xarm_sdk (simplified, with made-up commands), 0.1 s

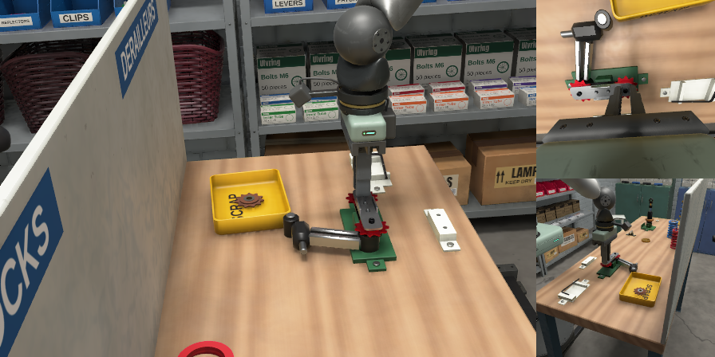R 520 -46 63, 0 0 -100, 0 -100 0, 14. Camera 662 826 529, 0 -89 -46, -100 4 -6
arm.set_servo_cartesian([520.2, -46.2, 63.4, 179.8, -0.1, 0.2])
arm.set_gripper_position(106)

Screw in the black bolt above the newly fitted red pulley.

arm.set_servo_cartesian([520.3, -45.7, 63.1, 179.9, 0.0, 19.9])
